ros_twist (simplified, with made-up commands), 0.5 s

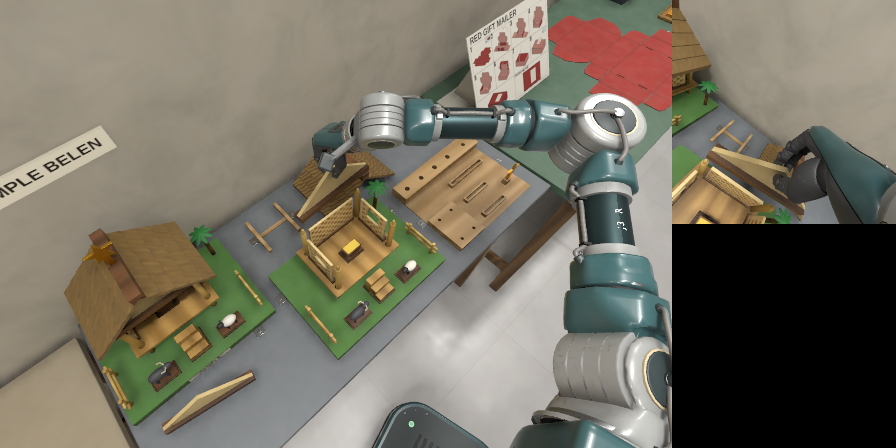R 575 -343 298, 1 -1 -100, 97 -23 1, 3, tips 15 36 124, 24 54 126, 6 55 126, -10 41 58, -21 39 53. Base. Camera 291 56 897, 29 -42 -86, -84 -54 -2

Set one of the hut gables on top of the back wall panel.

twist: {linear: {x: -0.015, y: 0.032, z: -0.051}, angular: {x: 0.02, y: 0.00, z: -0.07}}
gripper: {position: 0.000}
thumb: {thumb_x: 0.000, thumb_y: 0.000, thumb_z: 0.000}
index: {index_x: 0.000, index_y: 0.000, index_z: 0.000}
middle: {middle_x: 0.000, middle_y: 0.000, middle_z: 0.000}
ring: {ring_x: 0.000, ring_y: 0.000, ring_z: 0.000}
little: {little_x: 0.000, little_y: 0.000, little_z: 0.000}
cmd_vel: {linear: {x: 0.000, y: 0.000}, angular: {z: 0.000}}
